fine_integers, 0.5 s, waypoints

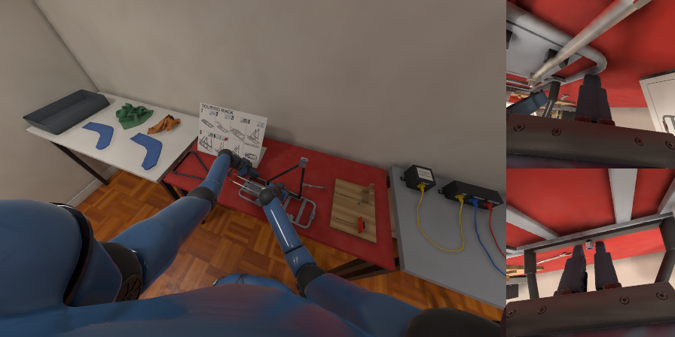R 595 -68 37, 66 -35 -67, 46 89 0, 16. L 668 89 28, 13 -69 -71, 98 18 0, 0. Base. Camera 102 13 805, 61 10 -78, 17 -99 0
59465,-6778,3730,5511,22489,-2508,1576,66795,8884,2826,15780,18922,-6422,0,0,0,0

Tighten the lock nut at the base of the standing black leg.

59501,-6699,3647,-2306,22889,1027,1576,66863,8875,2298,15709,19131,-6385,17,41,-30,3
